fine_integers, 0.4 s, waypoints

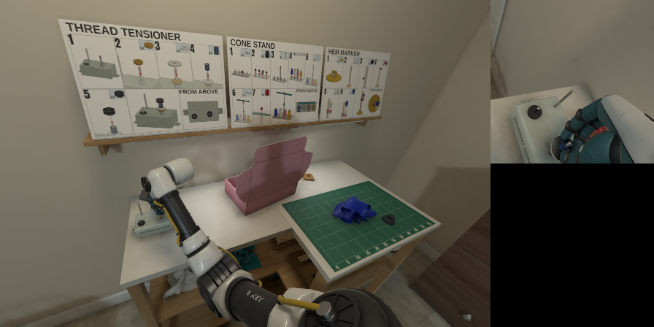R 624 -252 90, 0 0 -100, 98 20 1, 4, tips 14 38 125, 25 62 126, 6 53 124, -10 41 61, -22 40 55. Base. Head -48 28. Camera 99 -71 599, 54 -66 -52, -74 -66 7
62415,-25244,8959,19814,24340,64,410,1402,3814,12523,2466,6157,12602,593,5290,12444,-965,4112,6087,-2154,3988,5470,0,0,0,-8444,4870

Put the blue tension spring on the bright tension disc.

62450,-25266,8876,19815,24342,56,3877,1492,1796,12419,2365,7862,12493,593,7310,12534,-965,4112,6287,-2154,3988,5670,7,-13,3,-8416,4865
